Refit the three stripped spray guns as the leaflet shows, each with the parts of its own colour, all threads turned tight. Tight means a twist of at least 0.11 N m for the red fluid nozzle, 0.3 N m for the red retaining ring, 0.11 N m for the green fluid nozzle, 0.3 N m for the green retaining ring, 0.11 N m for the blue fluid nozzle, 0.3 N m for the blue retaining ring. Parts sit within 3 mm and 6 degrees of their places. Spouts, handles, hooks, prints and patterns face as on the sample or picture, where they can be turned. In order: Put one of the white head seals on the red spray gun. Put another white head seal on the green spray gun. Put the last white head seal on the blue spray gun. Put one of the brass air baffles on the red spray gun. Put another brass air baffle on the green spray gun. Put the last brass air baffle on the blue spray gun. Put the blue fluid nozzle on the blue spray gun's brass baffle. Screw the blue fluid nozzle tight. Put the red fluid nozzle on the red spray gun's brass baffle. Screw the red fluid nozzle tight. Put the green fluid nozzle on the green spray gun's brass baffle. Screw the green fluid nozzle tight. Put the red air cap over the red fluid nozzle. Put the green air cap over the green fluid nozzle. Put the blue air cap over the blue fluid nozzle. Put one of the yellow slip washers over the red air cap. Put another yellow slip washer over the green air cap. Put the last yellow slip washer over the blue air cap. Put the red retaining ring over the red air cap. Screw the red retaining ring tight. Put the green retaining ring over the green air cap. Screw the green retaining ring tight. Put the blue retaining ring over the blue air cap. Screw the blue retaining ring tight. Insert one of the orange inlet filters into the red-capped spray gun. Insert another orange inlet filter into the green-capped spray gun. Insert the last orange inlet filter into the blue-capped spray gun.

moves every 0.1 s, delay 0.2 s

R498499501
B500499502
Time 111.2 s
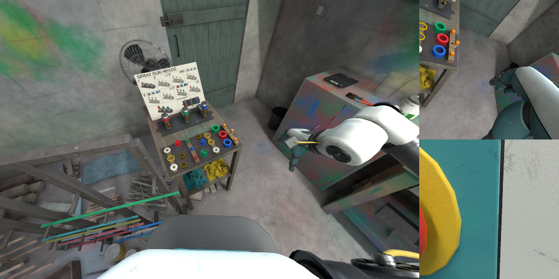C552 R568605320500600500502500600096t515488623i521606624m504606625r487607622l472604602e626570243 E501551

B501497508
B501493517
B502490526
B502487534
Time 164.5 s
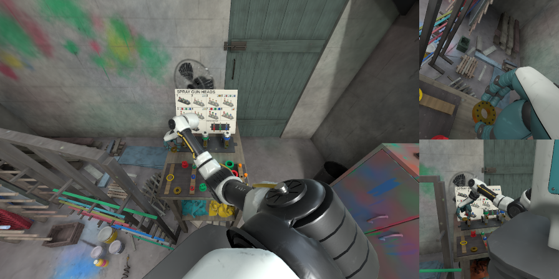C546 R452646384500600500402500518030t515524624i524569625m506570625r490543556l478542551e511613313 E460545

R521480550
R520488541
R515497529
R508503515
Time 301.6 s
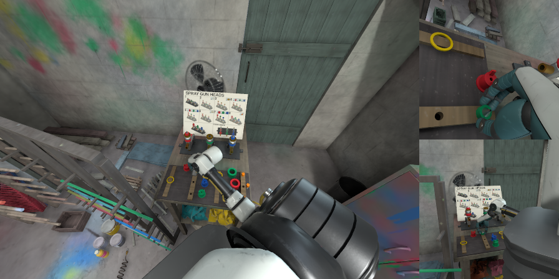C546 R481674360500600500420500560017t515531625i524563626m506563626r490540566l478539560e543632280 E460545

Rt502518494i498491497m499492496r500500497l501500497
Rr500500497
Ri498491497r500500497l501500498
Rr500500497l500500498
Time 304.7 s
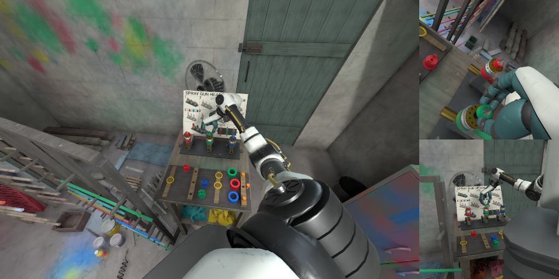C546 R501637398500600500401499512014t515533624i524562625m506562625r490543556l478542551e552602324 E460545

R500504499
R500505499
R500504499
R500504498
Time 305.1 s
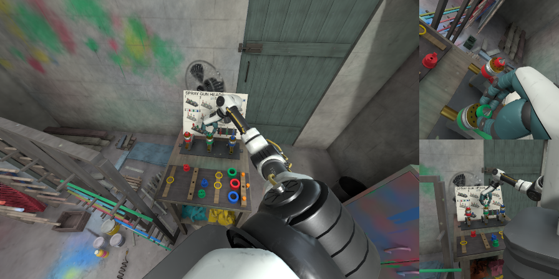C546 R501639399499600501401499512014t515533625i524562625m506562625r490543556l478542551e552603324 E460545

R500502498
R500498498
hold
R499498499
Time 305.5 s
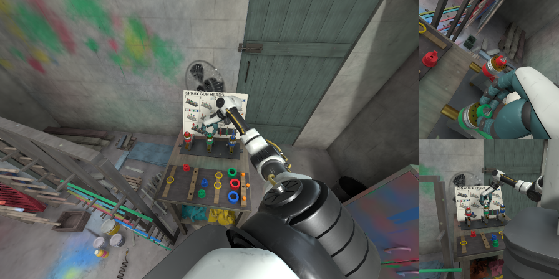C546 R501640399499600502401498512014t515533625i524562625m506562625r490543556l478542551e552603324 E460545

hold
hold
hold
R499498498500512500500
R499498498500525500500
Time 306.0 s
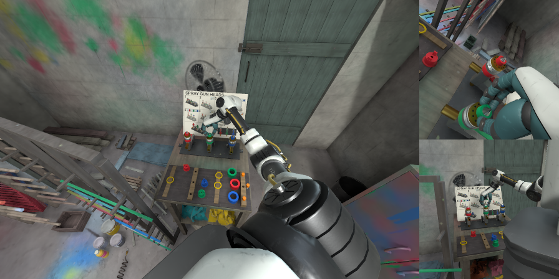C546 R501640399499600501401499512014t516533625i524562625m506562625r490543556l478542551e552603324 E460545

R499498498501534500500
R499498498501535500500
R499498498500535500500
R499498499500533500500
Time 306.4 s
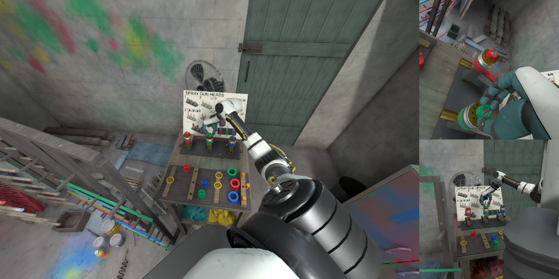C546 R501640398499600502410499543014t515533625i524562625m506562625r490543556l478542551e558607318 E460545

R499498499500522500500
hold
hold
hold
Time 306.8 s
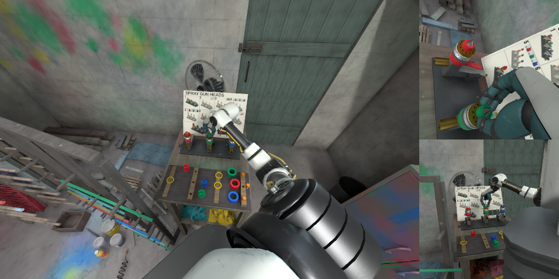C546 R501640398500600501431499572014t515533625i524562625m506562625r490543556l478542551e557611314 E460545

Rt502509497i499495498m500496498
Rt499500500i500499500m500499500
Rt500498500i500502500m500502500
Rt500496500i500504500m500504500
Rt500490500i500511500m500511500r500499502l500499501
Rt500485499i500513500m500514500r501497503l501497503
Rt500489500m500510500r500498506l500499504
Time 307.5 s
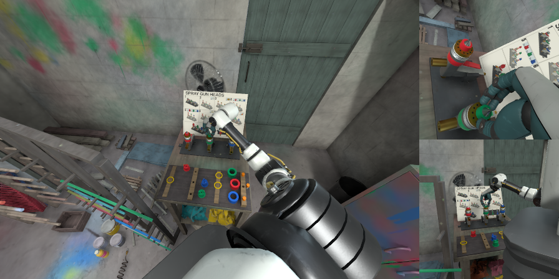C546 R501639399500600501431499573022t515528625i524565625m506565625r490543556l478542551e557611314 E460545

Rt500495500m500504500r500499504l501499503
Rl500501504
Rt500501500r500500502l501499504
Ri499499500r500500502l501499504
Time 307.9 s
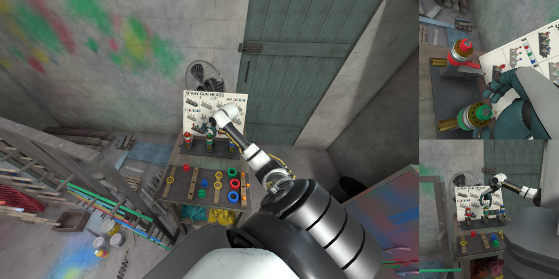C546 R501639398500600501431499573046t515516625i524577625m506577626r490540561l478540555e557611314 E460545

Rr500500502
Rr500500502l500500501
Rr500500502
hold
R498498500
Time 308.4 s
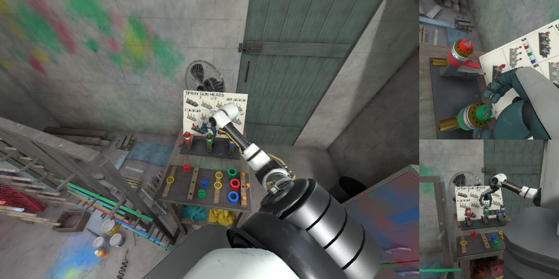C546 R501640398500600501431499573045t515517625i523576625m506577626r490540565l479539559e557611314 E460545

R491499505499498500500
R484499510499495500500
R482499509499493500500
R485498504500493500500
R488498501500493500500
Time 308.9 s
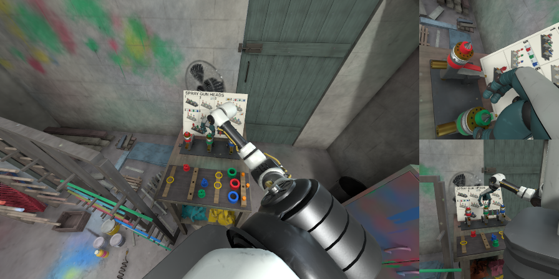C546 R497640401500600500428500570047t514515625i523576625m506577626r490540566l479539560e549612317 E460545

R489498501500493500500t502510499
R490498503501494500500t502513499
R492498506501494501500t501516499
R495498508501493501500t498518499
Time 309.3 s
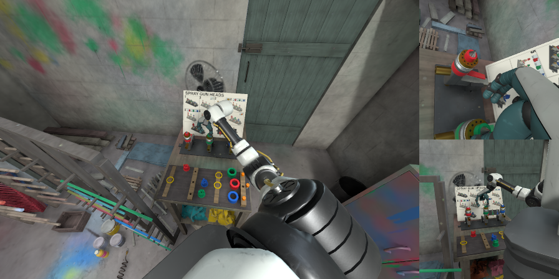C546 R493640402501600499422501563055t516506625i523576625m506577626r490540566l479539560e544611319 E460545

R499498509500493500500t494517498
R504499507500493499500t491511498
R506498504500493500500t492504499
R507498500501493500500t496499500
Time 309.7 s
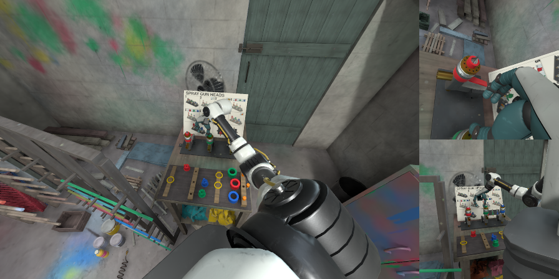C546 R492640404500600500417500556037t518525623i523576625m506577626r490540566l479539560e543609321 E460545

R507497497501493500500t500492502
R506498494500493500500t502491502
R506499493500493500500t503489502
R505500490500493500500t504487502
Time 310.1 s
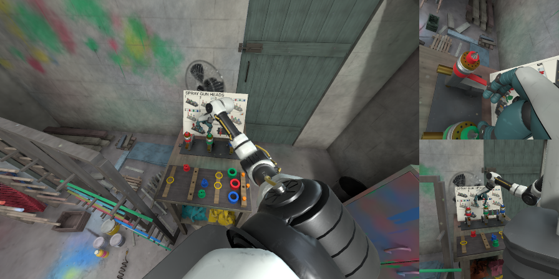C546 R494640405500600500412500548035t512527623i523576625m506577626r490540566l479539560e544607322 E460545

R504500487500493500500t505484502
R502500485499493500500t507483502
R499500485499494499500t510482501
R494499487499494500500t512490500
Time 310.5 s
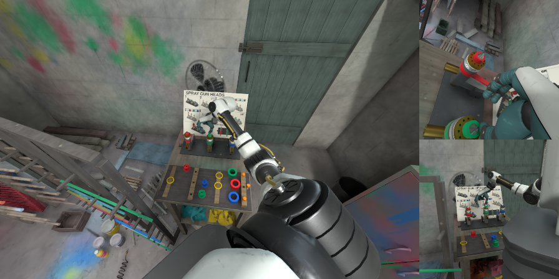C546 R496640402500600501408499539040t508522624i523576625m506577626r490540566l479539560e548606321 E460545

R491498491500494500500t507499500
R490499495500493500500t500505500
R491499497500493500500t496508500
R493499500500494500500t495509500
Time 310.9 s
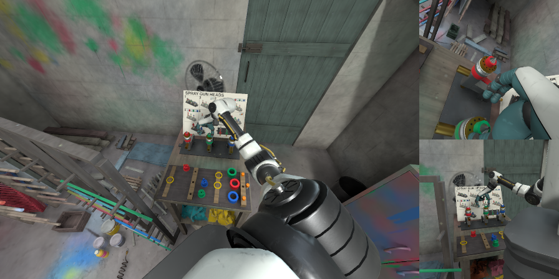C546 R493640399500600500405500531054t520508625i523576625m506577626r490540566l479539560e546607322 E460545

R494498503500494500500t494510500
R494498505500493500500t493511499
R496498507501493500500t491512499
R499498509501493500500t488512499
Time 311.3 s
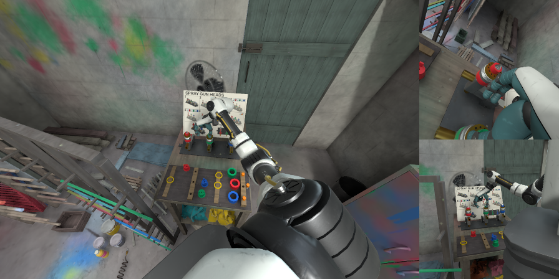C546 R491640399500600499403500523051t522510625i523576625m506577626r490540566l479539560e541606324 E460545

R503499509501492500500t486507499
R506499506500492500500t487500499
R508499501500493500500t493496500
R509497497500493500500t497494500
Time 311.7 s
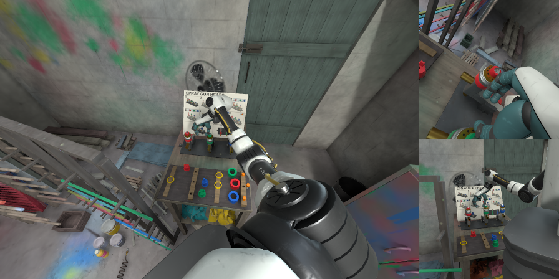C546 R491640402500600500401500513036t512526623i523576625m506577626r490540566l479539560e539603326 E460545

R508497494501493500500t504494501
R506497492500493500500t507494501
R505498491500493500500t508495501
R503499489499493500500t510495501
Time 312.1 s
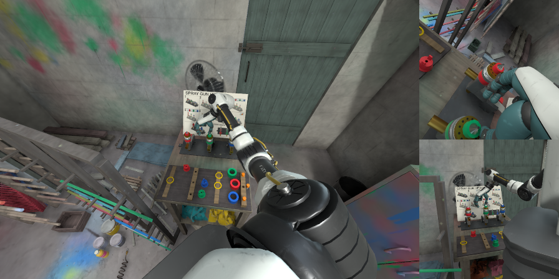C546 R494640401500600501400500504041t508521623i523576625m506577626r490540566l479539560e540602327 E460545

R501499487500494500500t511497501
R497499486500494500500t512500501
R494498487500494500500t510505500
R492498490500493500500t507507500
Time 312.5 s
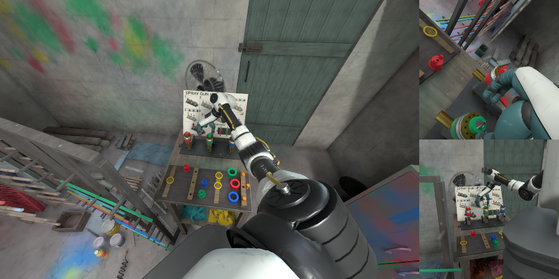C546 R495640398500600500400500495051t513510624i523576625m506577626r490540566l479539560e542602326 E460545

R491498494500493500500t502508500
R492499498500493500500t498506500
R493499500500494500500t496504500
R495499502500494500500t494503500
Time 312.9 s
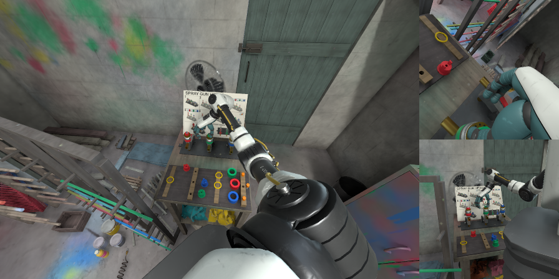C546 R492640395500600500401500485045t522516625i523576625m506577626r490540566l479539560e539602327 E460545

R495498504500493500500t492502500
R497498506500493500500t490501499
R500499508500493500500t488499499
R504499508500493500500t487496500
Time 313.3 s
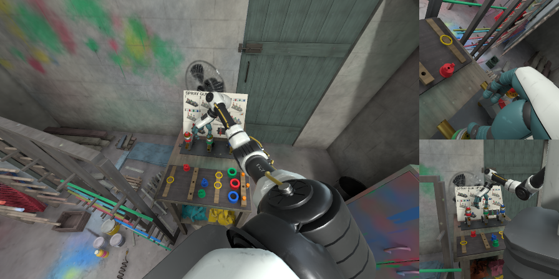C546 R490640396500600500403500477041t525521624i523576625m506577626r490540566l479539560e533599330 E460545

R507499506500493500500t489492500
R510499502501493500500t492489501
R512498499501493500500t497490501
R512497495500493500500t500494500
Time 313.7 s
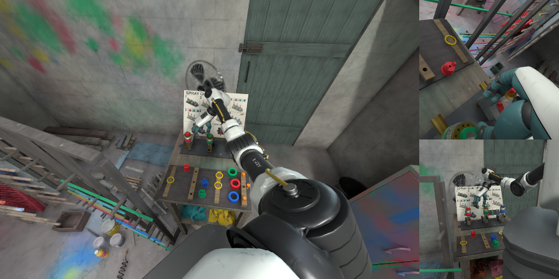C546 R492640399500600500405499468041t510521623i523576625m506577626r490540566l479539560e530594332 E460545

R510497492500493500500t505500500
R507498489500493499500t506502500
R506499489500493499500t506503501
R510499498500493500500t505504501
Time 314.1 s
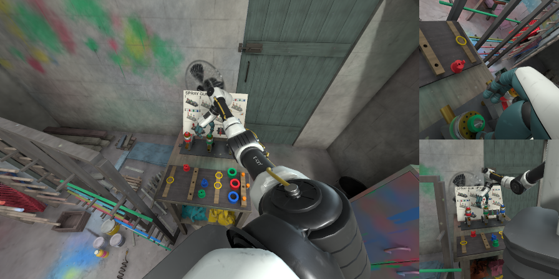C546 R496640397499600500409500459048t510514624i523576625m506577626r490540566l479539560e531594332 E460545

R514498507500494500500t505506500
R511497508500496500500
R505497502t500501500
Rt499499500
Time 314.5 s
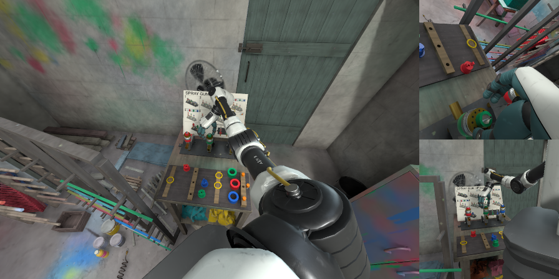C546 R500641398500600500412500452044t516518625i523576625m506577626r490540566l479539560e529589335 E460545

hold
hold
hold
hold
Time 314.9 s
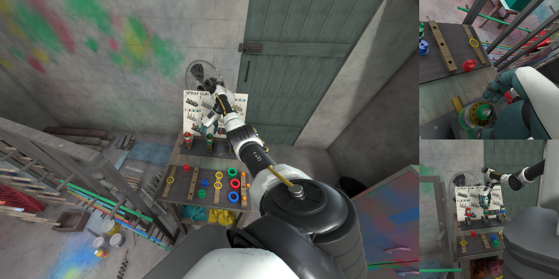C546 R501640399500600500413500451044t515517624i523576625m506577626r490540566l479539560e529588335 E460545

R500498496
hold
R501498496
hold
hold
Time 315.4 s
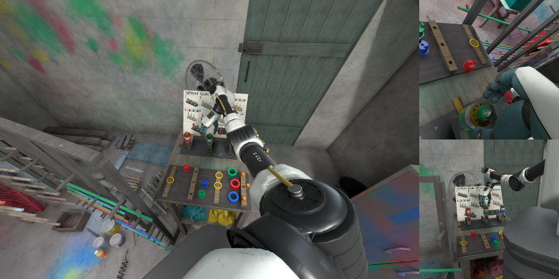C546 R501641398500600500413500451044t515517624i523576625m506577626r490540566l479539560e530589335 E460545

hold
R492497492
R485496487
R485497484
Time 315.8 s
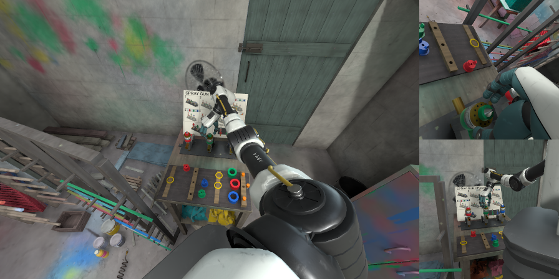C546 R500640398500600500413500451044t515517624i523576625m506577626r490540566l479539560e530590334 E460545

R491497486
R494498488
R493498490t500507500
R491498493t500509500
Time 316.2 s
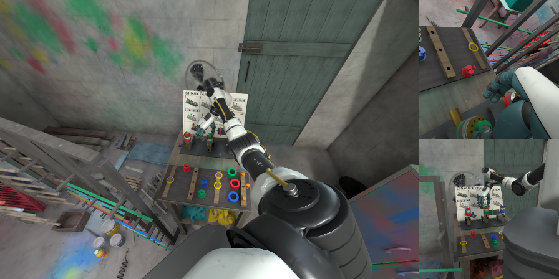C546 R496640393500600500413500451051t515510625i523576625m506577626r490540566l479539560e532596331 E460545

R489498496t499510499
R489498499t497511499
R490498502t494510499
R492498506t492507499
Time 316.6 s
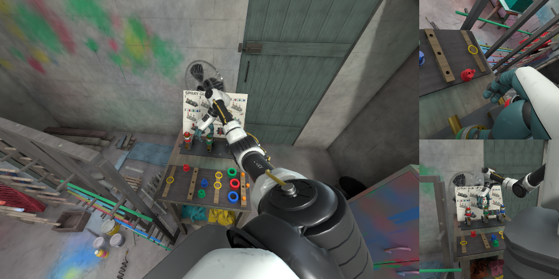C546 R493640392500600500413500451045t521516624i523576625m506577626r490540566l479539560e531597331 E460545

R495498509t490504499
R499499509t491499500
R502499508t494495500
R505498505t497493501
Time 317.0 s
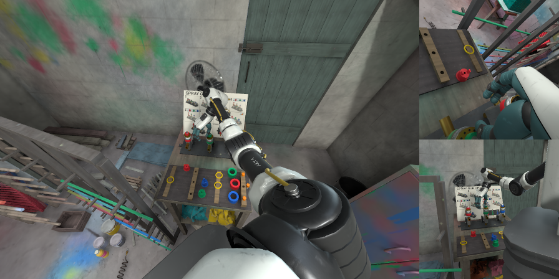C546 R492640395500600500413500451035t513526623i523576625m506577626r490540566l479539560e527594333 E460545

R508498503t499491501
R509498500t501491501
R510498498t504489501
R510498494t506489501
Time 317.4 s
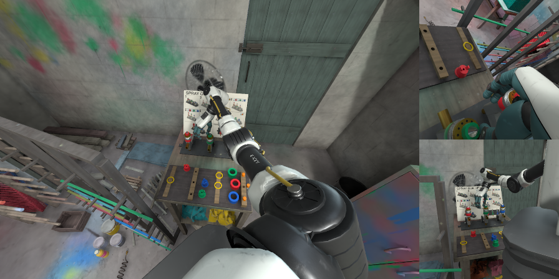C546 R493640397500600500413500451038t508523623i523576625m506577626r490540566l479539560e527591334 E460545

R509499492t508491501
R506499490t510495501
R502498488t510500501
R497498488t506503501
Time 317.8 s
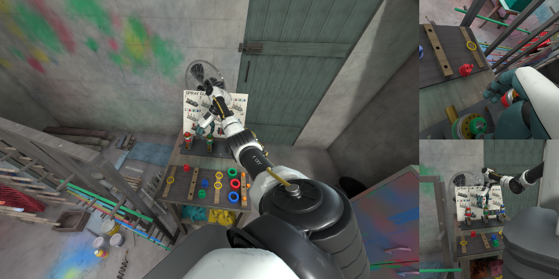C546 R496640395500600500413500451052t513510624i523576625m506577626r490540566l479539560e530594332 E460545

R495498490t503505501
R493498493t500506500
R492498496t498506500
R491498498t497506499
